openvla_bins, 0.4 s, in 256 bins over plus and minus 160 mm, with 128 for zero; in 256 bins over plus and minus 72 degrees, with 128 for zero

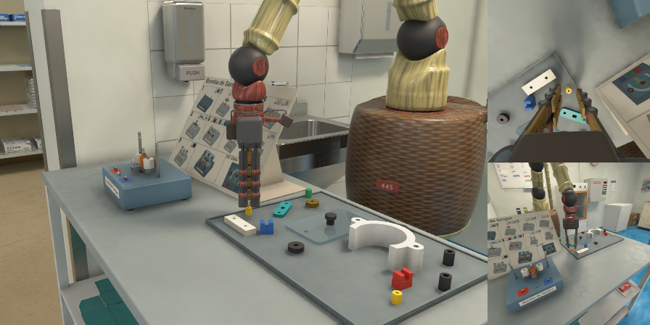R 11 70 1005, 0 96 28, -5 -28 96, 32. Camera 401, 0 -96 -28

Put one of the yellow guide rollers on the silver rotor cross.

128 140 131 128 128 128 62
